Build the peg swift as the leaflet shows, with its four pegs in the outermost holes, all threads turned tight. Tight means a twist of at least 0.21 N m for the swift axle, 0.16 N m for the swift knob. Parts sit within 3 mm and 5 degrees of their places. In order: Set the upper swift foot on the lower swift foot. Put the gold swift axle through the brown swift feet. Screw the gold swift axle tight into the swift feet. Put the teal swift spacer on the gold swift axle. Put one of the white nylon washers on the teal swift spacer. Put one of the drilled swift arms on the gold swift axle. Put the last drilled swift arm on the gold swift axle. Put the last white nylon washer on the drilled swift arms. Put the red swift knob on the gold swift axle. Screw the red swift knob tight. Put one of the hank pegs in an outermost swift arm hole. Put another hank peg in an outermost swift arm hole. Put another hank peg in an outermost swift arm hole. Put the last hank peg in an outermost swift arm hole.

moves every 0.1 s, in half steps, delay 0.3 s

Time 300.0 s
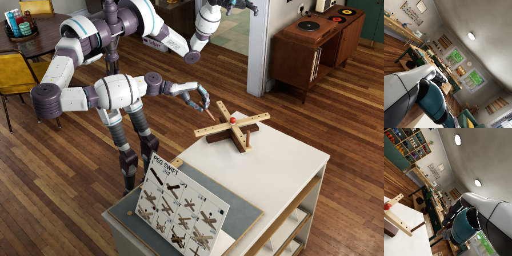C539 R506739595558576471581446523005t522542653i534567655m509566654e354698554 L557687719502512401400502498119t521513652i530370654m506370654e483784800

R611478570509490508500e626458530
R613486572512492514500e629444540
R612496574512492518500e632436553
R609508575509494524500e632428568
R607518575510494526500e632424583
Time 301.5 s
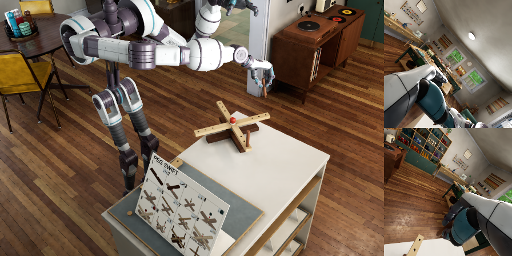C539 R579753647515599498595486528005t521542653i534567655m509566654e442680602 L557687719502512401400502498119t521514652i530370654m506370654e483783800

R504550500498502504500e509548525
R500538500499500502500e504528517
R498522499499500502500
hold
hold
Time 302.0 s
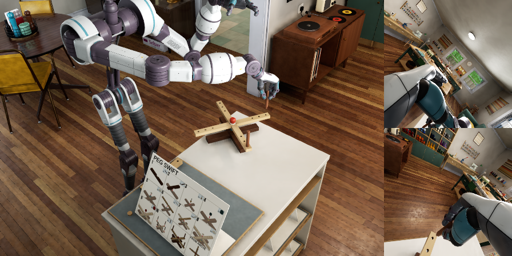C539 R585776653500600500596500528005t521542653i534567655m509566654e451709617 L557687719502512401400502498119t521514652i530370654m506370654e483783800

Rt499509498
R500502500
R500510500
R499522502
R499526502
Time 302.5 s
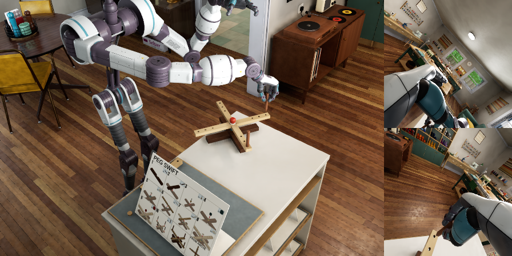C539 R585778653500600500596501528005t521541653i534567655m509566654e451709617 L557687719502512401400502498119t521513652i530370654m506370654e483784800

R502522501
R501512498
hold
hold
R499500502
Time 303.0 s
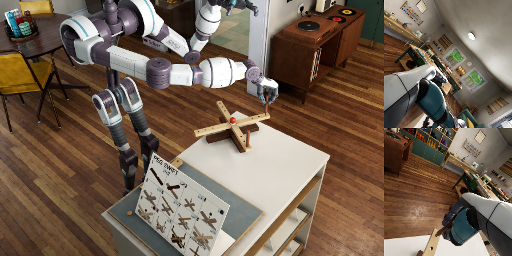C539 R585782653500600500596500528005t521542653i534567655m509566654e451712618 L557687719502512401400502498119t521514652i530370654m506370654e483784800

hold
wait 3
R500498500
hold
hold
hold
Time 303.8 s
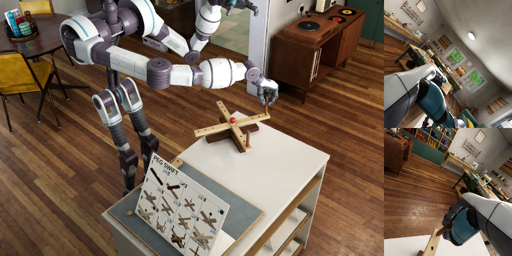C539 R585783653500600500596500528005t521542653i534567655m509566654e451712618 L557687719502512401400502498119t521514652i530370654m506370654e483784800

R500504500
R501508498
R503510497
R505508498
R503510499
R500512500
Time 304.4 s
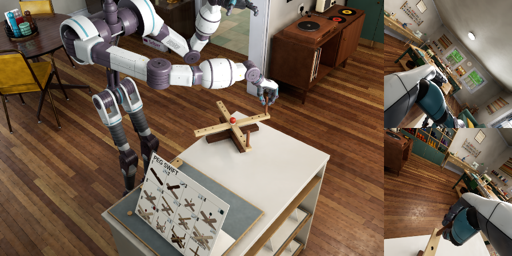C539 R585784653500600500596501528005t521542653i534567655m509566654e451713618 L557687719502512401400502498119t521513652i530370654m506370654e483784800

R500514500
R500514500
R500510500
hold
hold
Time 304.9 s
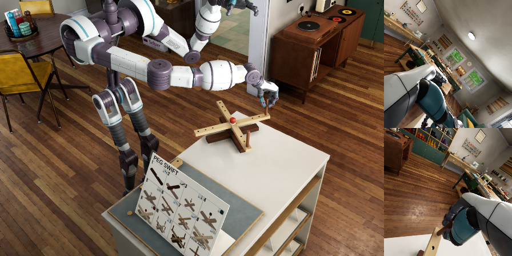C539 R585787653499600500596501528005t521542653i534567655m509566654e452715620 L557687719502512401400502498119t521514652i530370654m506370654e483783800

R499500502
hold
hold
Rm500498499
Rt500504499i499497499m500499500
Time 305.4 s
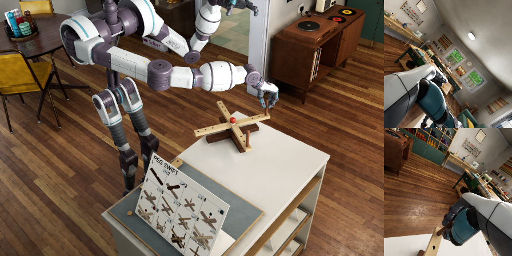C539 R585788653500600500596500528005t521542653i534567655m509566654e452716620 L557687719502512401400502498119t521514652i530370654m506370654e483783800

Rt500499500i500501500m500499500
Rm500501500
Rt500499500i500501500
Rm500502500
R500498500t500499500i500501500m500502500
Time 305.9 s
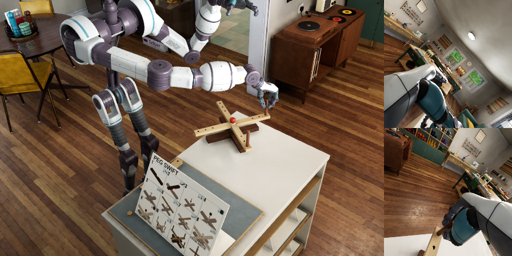C539 R585788653500600500596500528007t521540653i534569655m509567655e452716620 L557687719502512401400502498119t521514652i530370654m506370654e483784800

R500484500t500495500i500506500m500507500
R500468500t500490500i500512499m500515500
R500456500t500489500i500515499m500515500e500470489
R499450497501500498500t501489500i500513500m500513500e496466483
R490438489498500488500t501491500i500511500m500510500
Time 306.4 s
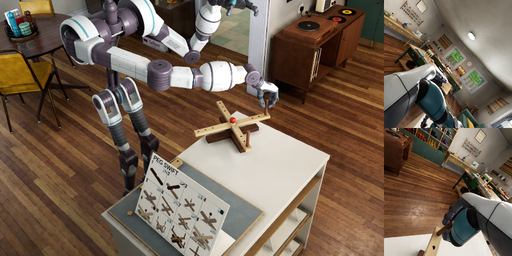C539 R585787653500600500596500528012t521538653i534571655m509570655e452715620 L557687719502512401400502498119t521513652i530370654m506370654e483784800

R476428474497500477500t500495500i500506500m500506500
R454432456496502468500t500498500
R435444439497504462500t500501500
R421460431497504462500t500502500
R415474430496502463500
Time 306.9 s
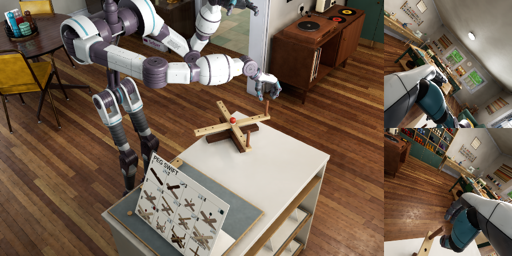C539 R583770650512599497595490528046t521524653i534590654m509590655e442704602 L557687720502512401400502498119t521514652i530370654m506370654e483784800

R411482429494504465500
R408486425491506466500e370576418
R401492422490506467500
R397496421487506468500
R395502420488506473500
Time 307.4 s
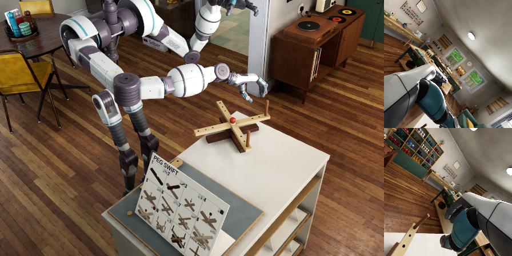C539 R562760631545589491587458525045t521525653i534590654m509590655e410714574 L557687719502512401400502498119t521513652i530370654m506370654e483784800

R395504420488508477500e365568470
R396506423486508481500e368552478
R395510426487508486500e371544486
R394512428488510493500e375526487
R393512430490510498500e381504488
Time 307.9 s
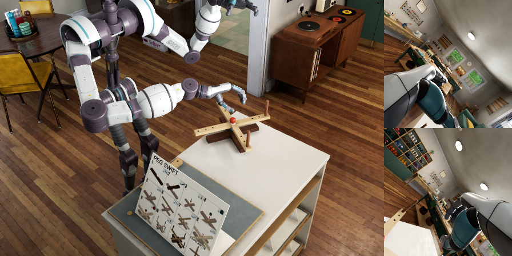C539 R535757609565573478576440525045t521525653i534590654m509590655e373734563 L557687719502512401400502498119t521514652i530370654m506370654e483784800

R393514430495510507500e389472485
R393514430499510517500e397442482
R394516433504510526500e406422481
R393520434509510530500e413414484
R392522436512510533500e417414490
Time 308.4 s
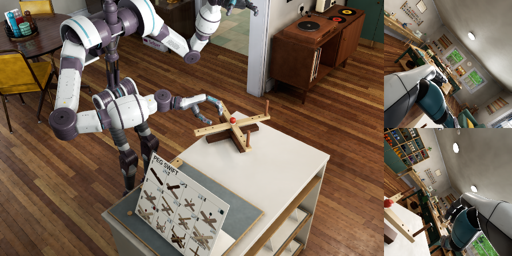C539 R507759590564569467577440524045t521525653i534590654m509590655e342731559 L557687719502512401400502498119t521513652i530370654m506370654e483784800

R392524438515510537500e424412495
R394528443518508538500e432418501
R396534444524508541500e439430506
R398540448526508540500e446446509
R402548454529508539500e457460510
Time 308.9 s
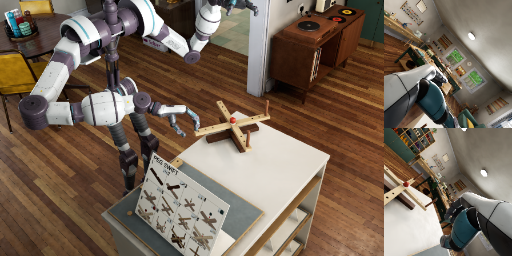C539 R477765574540587470592462513045t521525653i534590654m509590655e320709558 L557687719502512401400502498119t521514652i530370654m506370654e483784800

R414558461531504535500
R431558468530502532500
R455556478522502525500
R479546489512500514500
R493526495504500506500
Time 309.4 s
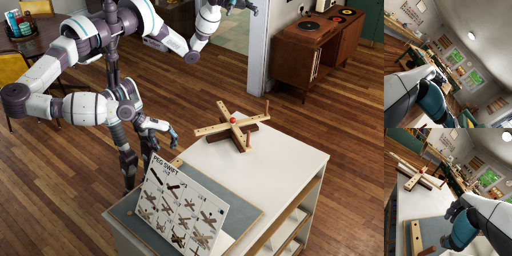C539 R451778564509599492600491503045t521525653i534590654m509590655e309701560 L557687719502512401400502498119t521514652i530370654m506370654e483784800

R498510499
hold
hold
hold
hold
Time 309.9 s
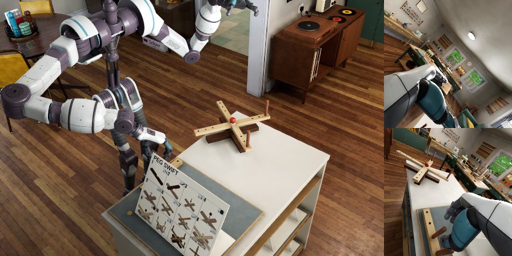C539 R446786562500600499600500503045t521525653i534590654m509590655e310702560 L557687719502512401400502498119t521514652i530370654m506370654e483783800

hold
R501500498
hold
hold
R500518500503500499500t500501500m500499500
R501536498t500504500i500496500m500495500
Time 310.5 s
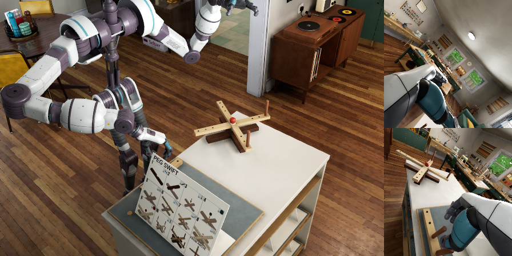C539 R446786562500600499600500503045t521525653i534590654m509590655e310702560 L557687719502512401400502498119t521514652i530370654m506370654e483783800

R501548498t500505500
R500546500i500496500m500495500
R500544500t500504500i500496500m500495500
R500538500t500504500i500496500m500495500e511506496
R499524502t500504500i500496500m500495500
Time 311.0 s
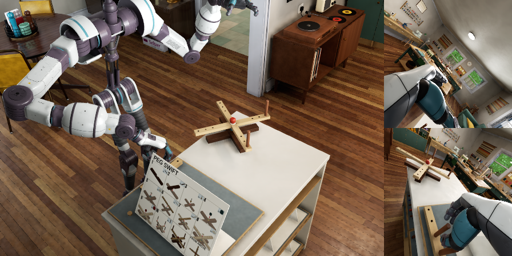C539 R446795562500600501600500503036t522530653i534586654m509585655e312706559 L557687719502512401400502498119t521513652i530370654m506370654e483783800

Rt500504500i500496500m500495500
Rt500504500i500496500m500495500
Rt500504500i500495500m500495500
Rt500504500i500495500m500495500
Rt500504500i500495500m500495500
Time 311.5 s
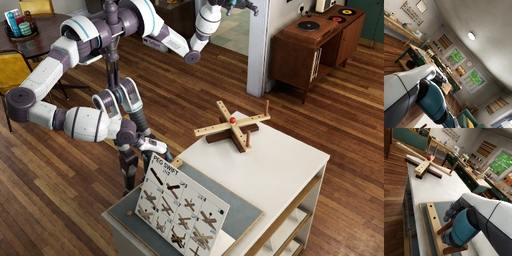C539 R446800562500600501600500502024t522535653i534580654m509578655e313706559 L557687719502512401400502498119t521513652i530370654m506370654e483784800

Rt500504500i500495500m500494500
Rt499504500i500495500m500494500
Rt499505500i500495500m500494500
Rt500505500i500495500m500495500
Rt500502499i500499499m500499499
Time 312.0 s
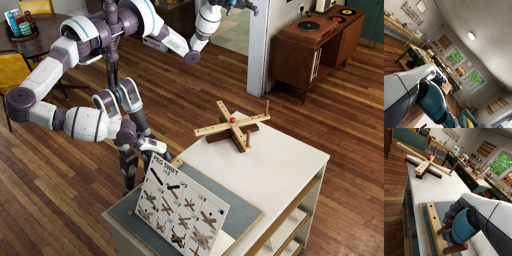C539 R446800562500600501600500503010t522541653i534573655m509569655e313706559 L557687719502512401400502498119t521513652i530370654m506370654e483784800

R500498500t501506498i499498499m500498498
R500486500t501510497i499496498m499497497
R500468500t501511497m499496498
R502450501497500497500i499494498m499495498
R503436503491500492500t501507498m500497499
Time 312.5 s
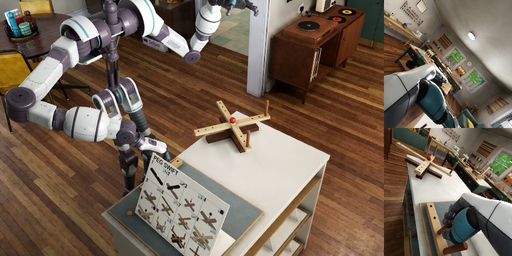C539 R446799562500600501600500503006t522543653i534572655m509567654e313706559 L557687719502512401400502498119t521513652i530370654m506370654e483784800

R505422509479500482500t501505498m500499500
R508414512470498474500
R513420514465496470500t501506498
R516432518466494468500t501507498
R520444519468494469500t501509498i498493498
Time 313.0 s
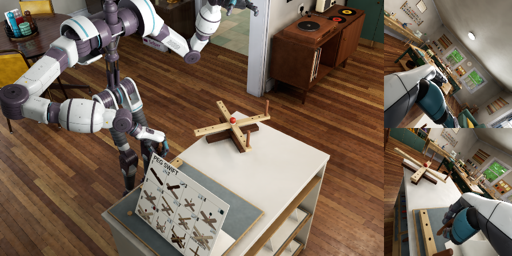C539 R448781563513598486599488504004t521544652i534572655m508564653e305703561 L557687719502512401400502498119t521514652i530370654m506370654e483784800

R525450522470494469500m500499500
R528456525470492469500e493516506
R533456529471492472500i498492497m500498499
R545452541476488474500i498491497
R558454553485486480500
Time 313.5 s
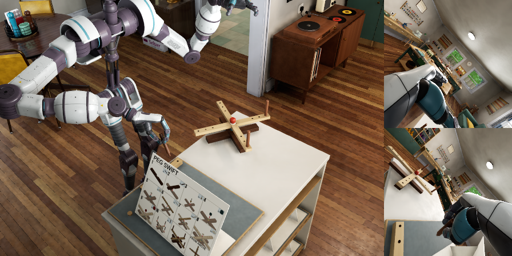C539 R455765567540583460592463516003t521545653i534572655m508565654e298706564 L557687719502512401400502498119t521513652i530370654m506370654e483784800

R570458569492484488500
R577470583502482496500t502508498i499493498m501500500
R576486592512482507500t501507499e598494470
R572502596522484520500t501507498e614472468
R566518600528488532500t501508498i498492497m500499500e627460472
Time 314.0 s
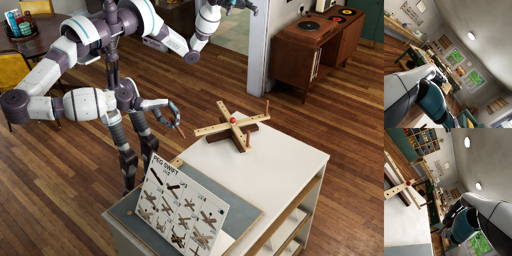C539 R471753583557571458582453532003t521544653i534572655m509564653e311711560 L557687719502512401400502498119t521514652i530370654m506370654e483784800

R559534600533492540500t501509497e638454479
R552548596533496549500i498491497
R544562589532498553500t502509497
R535566576527500549500
R523566558521500542500
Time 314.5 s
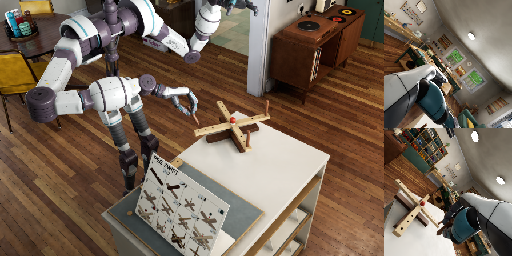C539 R487760610534593484591472530003t521545653i534571655m509565654e346702554 L557687719502512401400502498119t521514652i530370654m506370654e483783800

R514554534513500530500
R506540516507500518500e544498508
R500522504502500510500
R500506500501500503500t502508498i498492497
Rt501507498
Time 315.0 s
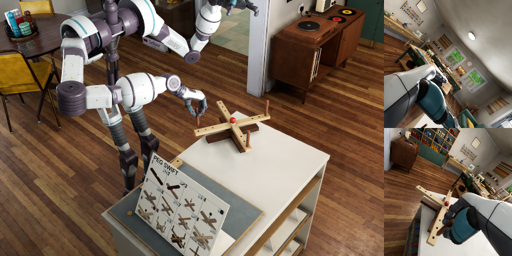C539 R491776624501600500596499528003t521544653i534571655m509565654e370699556 L557687719502512401400502498119t521513652i530370654m506370654e483783800

Rt501506498i498493497m500501500
R500502500
R502512496i498493498m500501501
R501522492
R501524494
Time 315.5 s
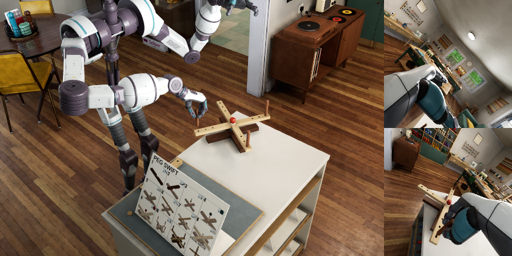C539 R491777624500600500596500528004t521544653i534571655m509565654e371699556 L557687719502512401400502498119t521514652i530370654m506370654e483784800

R502520496
hold
R500504500
hold
hold
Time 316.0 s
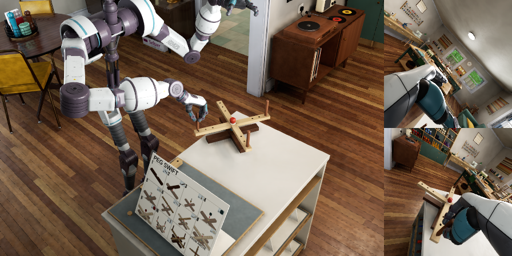C539 R492782623500600500596500528004t521544653i534571655m509565654e371702556 L557687719502512401400502498119t521514652i530370654m506370654e483784800

R503502499
R507506499
R507508499
R504510500
R502510501
R500512500
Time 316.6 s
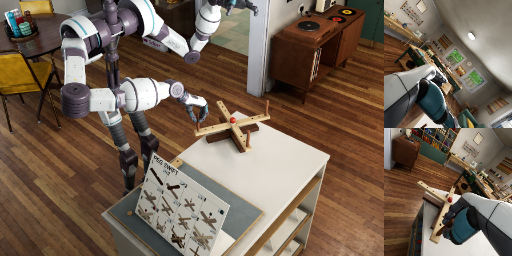C539 R493783623500600500596500528004t521544653i534571655m509565654e372703557 L557687719502512401400502498119t521513652i530370654m506370654e483784800

R499514497502500501500
R499516497
R499512497503500499500
R500504500
hold
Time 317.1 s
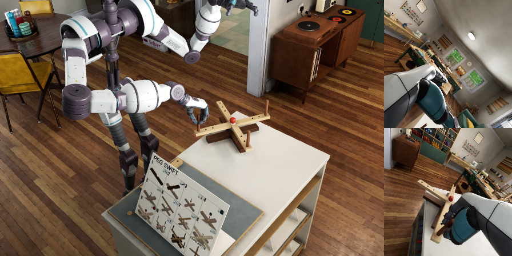C539 R493787622499600501596500528004t521544653i534571655m509565654e372705557 L557687719502512401400502498119t521514652i530370654m506370654e483784800

hold
hold
hold
Rt502506499
Rt502505499i499494498
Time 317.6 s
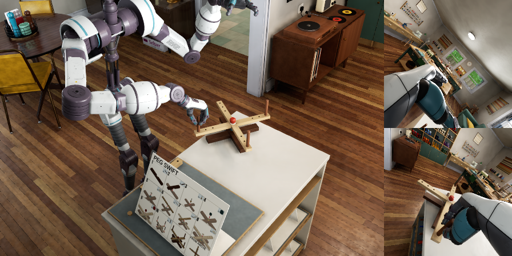C539 R493787623500600502596499528004t521544653i534571655m509565654e372705557 L557687719502512401400502498119t521513652i530370654m506370654e483784800

Rt501502499i500498499
R500500500500502500500t500500499i500501500
Rt500499500m500501500
R500500500500500500500i499501500m500502500
Rt500499500m500502500
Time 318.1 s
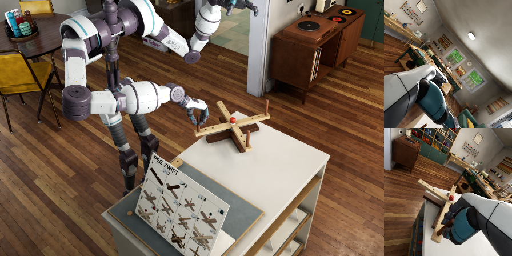C539 R493787622500600502596500528005t521543653i535572655m509565655e372706557 L557687719502512401400502498119t521513652i530370654m506370654e483784800

R500498500t500497500i500502500m500504500
R500486500t500493500i500506500m500509500
R500470500t500490500i500510499m500516499
R500456500t500489500i500510499m500516500e499468497
R500448500t500489500i500510499m500514500
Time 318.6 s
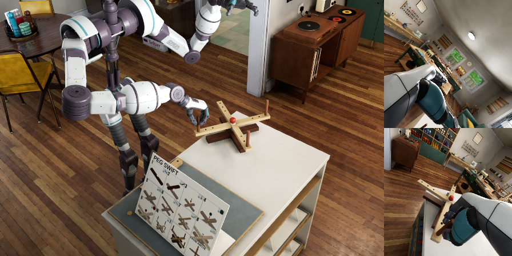C539 R493787622500600502596500528010t521541653i534574655m509568654e372705557 L557687719502512401400502498119t521514652i530370654m506370654e483784800

R494430489495500487500t500491500i500508500m500509500
R485414474489500471500t500495500m500505500
R469414450481500457500t500498500
R459426428474502450500t500501500
R450446413470504448500
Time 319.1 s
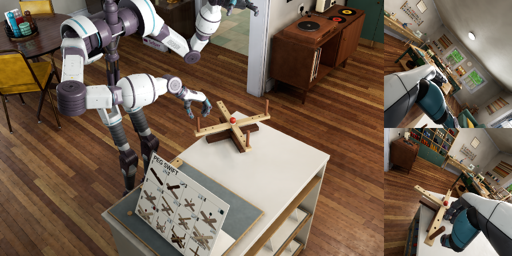C539 R492770620510599497596491528044t521525653i534589654m509589654e364698555 L558687720502512401400502498119t521513652i530370654m506370654e483784800

R446460407467506451500e356546510
R442476403466508457500
R437486399468510464500
R430500396473512477500
R425508396481514489500
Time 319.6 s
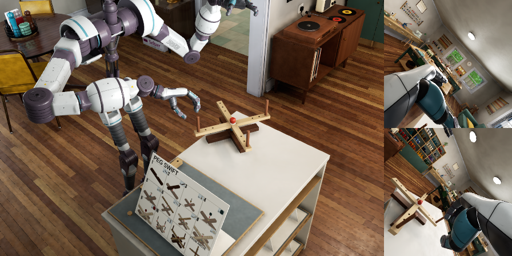C539 R481754596550581471585458531044t521526653i534590654m509590654e328707556 L557687719502512401400502498119t521514652i530370654m506370654e483784800

R425516402495514507500e415472524
R426524409507514520500e436450518
R434526421515512526500
R441534435522512529500
R447536447526510531500
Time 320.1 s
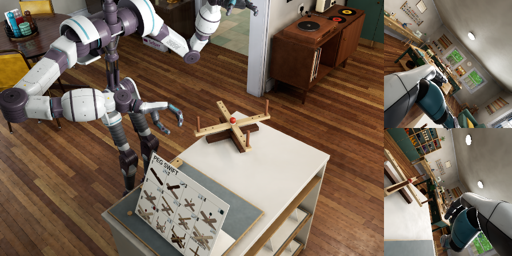C539 R462756569549575456587458526044t521526653i534590654m509590654e302706563 L557687719502512401400502498119t521514652i530370654m506370654e483783800

R450540454529508530500
R449550461530510531500
R450560465534510532500
R455570472537508531500
R466574479537508529500
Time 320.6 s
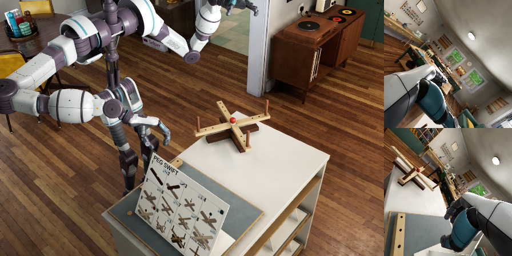C539 R446768556523593473597479511044t521526653i534590654m509590654e297698565 L557687719502512401400502498119t521514652i530370654m506370654e483784800

R480564487528506521500
R492546494516502513500e526504490
R496526498508502508500e516498494
hold
hold
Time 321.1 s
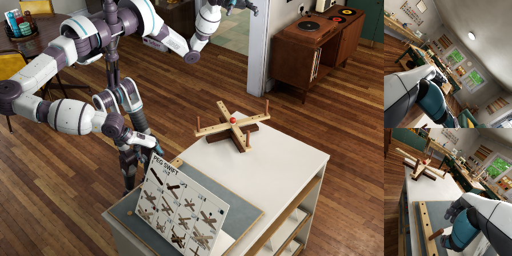C539 R437784552502600498600498503044t521526653i534590654m509590654e301699563 L557687719502512401400502498119t521514652i530370654m506370654e483783800

hold
R502520501t500501500i500499500m500499500
R503538499t500504500i500496500m500496500
R503548499
R503544499t500504500i500496500m500496500
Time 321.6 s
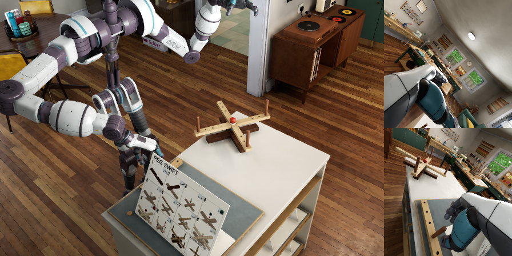C539 R437788552500600500600500502043t521526653i534590654m509590654e304699562 L557687720502512401400502498119t521514652i530370654m506370654e483783800

R499544502t500503500i500496500m500496500
R499540502t500503500i500496500m500496500
R500524500t500503500i500496500m500496500
Rt500503500i500496500m500496500
Rt500503500i500496500m500496500
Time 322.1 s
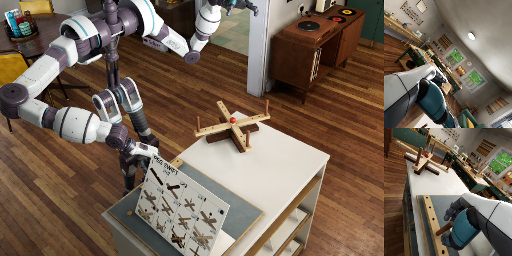C539 R437800552499600500600501502032t521531653i534584654m509583654e307703561 L557687719502512401400502498119t521514652i530370654m506370654e483783800

Rt500503500i500496500m500496500
Rt500503500i500496500m500496500
Rt500504500i500496500m500496500
Ri500496500m500496500
Rt500504500i500496500m500496500
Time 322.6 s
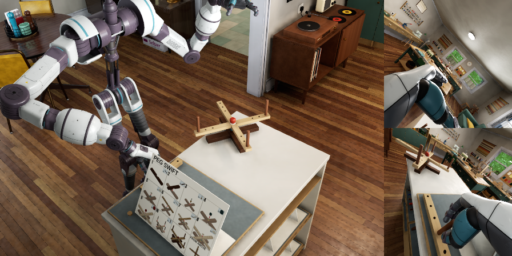C539 R437801552500600500600500502022t521535653i534578654m509577654e307704561 L557687719502512401400502498119t521514652i530370654m506370654e483783800

Rt500504500i500495500m500496500
Rt500504500i500495500m500496500
Rt500504500i500495500m500496500
R500498500t500504500i500495500m500495500
R500484500t500501500i499499500m500500499
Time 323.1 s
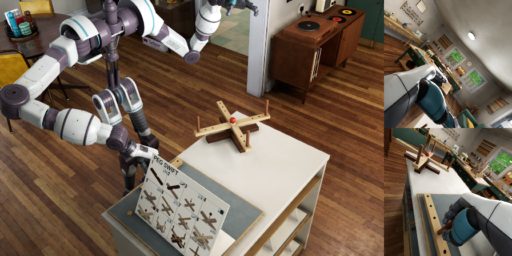C539 R437801552500600500600500502010t522541653i534571655m509571654e307704561 L557687719502512401400502498119t521514652i530370654m506370654e483783800

R500468500t500505499i499498499m500499499e493484501
R500450500497500497500t501509497i499497498m500498498e488480503
R503436503493498495500t501510497i499495498m500496499
R510418513485498489500t501510497i499494498m500494498
R519402521477498482500
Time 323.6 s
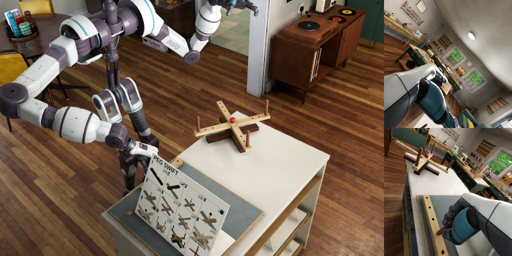C539 R437794552501600499600499502007t521543653i534569655m509570654e305701561 L557687719502512401400502498119t521514652i530370654m506370654e483783800

R530404532472496475500
R540414539469496471500
R546430546469496471500
R549442547471494472500
R552452551475494472500
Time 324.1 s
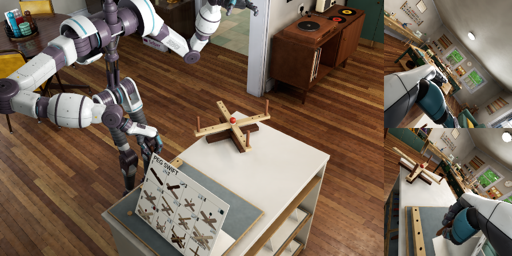C539 R443773556516597481599485506005t522543653i534569655m509569654e298698564 L557687719502512401400502498119t521514652i530370654m506370654e483784800

R554458556479492469500e520520493
R559462565481492468500e531528489
R566464574483490469500e543540486
R573470584490490474500e563546481
R579472589496490479500e577544479
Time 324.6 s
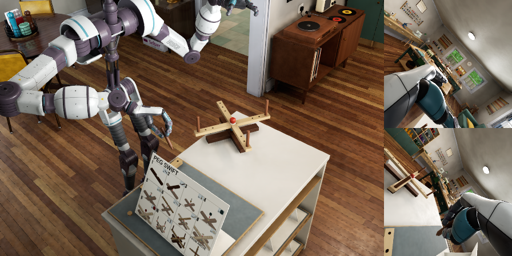C539 R457757569542582461591462517005t522543653i534568654m509569654e299702564 L557687719502512401400502498119t521514652i530370654m506370654e483783800

R581480594503488484500e589538480
R581484596507488490500
R576488596509488493500
R573494599509488493500
R569500602509488493500e604542497
